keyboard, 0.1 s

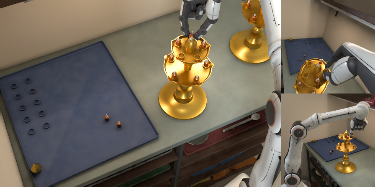R 154 870 832, -16 96 -24, -92 -5 39, 2, tips 20 49 176, 23 81 178, 9 64 89, -15 61 79, -31 59 72. Base. Camera 1182, 0 82 57, 100 1 0

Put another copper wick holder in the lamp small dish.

> d1 x2
